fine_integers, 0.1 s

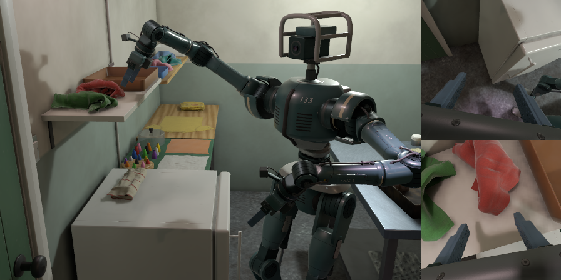R 575 -405 496, 34 -37 -86, -74 -68 1, 73. L 489 204 167, 20 -58 -79, -94 -33 0, 78. Base. Camera 1285 967 773, -59 -74 -32, -78 63 0
57548,-40548,49643,26031,-11372,6962,7301,48870,20442,16682,21674,-15357,7484,7769,0,0,0

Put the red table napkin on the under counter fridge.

57641,-42091,48954,26158,-11434,6746,6992,48876,20446,16682,21676,-15357,7483,7769,1,-1,2
